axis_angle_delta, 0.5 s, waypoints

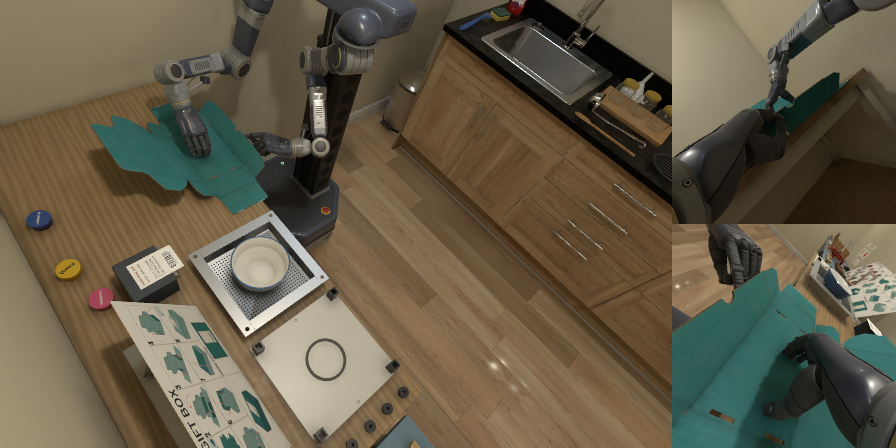R 445 -34 796, 1 1 -100, 1 100 1, 81, tips 15 -2 124, 21 94 125, 5 94 124, -12 95 122, -28 96 107. L 295 66 776, 59 -42 -69, -55 41 -72, 0, tips 33 -78 94, 29 -105 123, 6 -40 64, -10 -38 59, -22 -38 54. Base. Camera 866 847 1814, -49 -30 -82, -74 64 21

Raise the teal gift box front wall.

right position: -0.1 -0.2 -1.3; rotation: -0.64 0.76 -0.15 0.9; gripper: 7.8; thumb: 0.0 0.4 0.1; index: 0.0 -0.1 0.1; middle: -0.1 -0.1 0.1; ring: 0.0 0.0 0.0; little: 0.0 0.0 0.0
left position: 5.0 0.7 3.0; rotation: 0.57 0.82 0.02 21.3; thumb: 0.0 0.0 0.1; index: -0.2 -0.8 -0.3; middle: 0.0 0.0 0.0; ring: 0.0 0.0 0.0; little: 0.0 0.0 0.0
base: 0.0 0.0 0.0
